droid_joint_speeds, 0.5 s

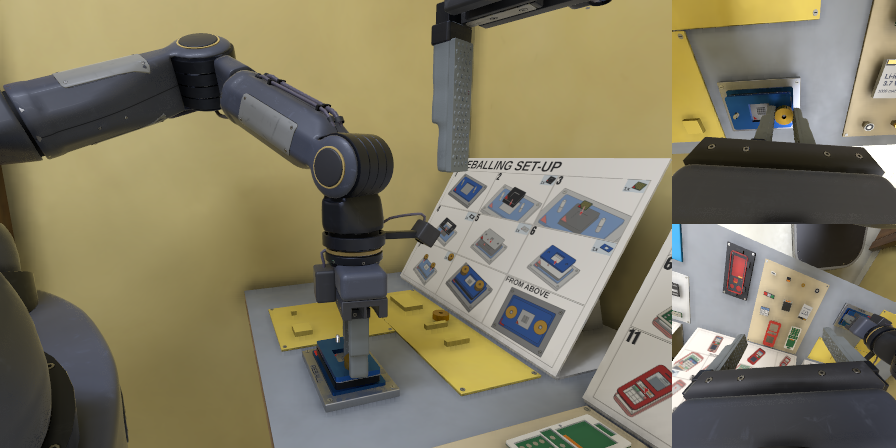R joints 8 -3 -2 110 -21 71 -4, 336 -335 1078, 0 0 -100, 0 100 0, 110. L joints -12 73 41 88 -67 64 -130, 410 -110 843, 0 0 -100, -55 -84 0, 24. Torso joints 535. Base. Camera 125 -402 1078, 65 74 -18, 75 -67 -2

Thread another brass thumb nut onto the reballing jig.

[0.00, 0.00, 0.00, 0.00, 0.00, 0.00, 0.00, 0.00, 0.00, -0.03, 0.02, 0.01, 0.03, 0.02, -0.01, 0.69, 0.000, 0.000, 0.000, 0.000]
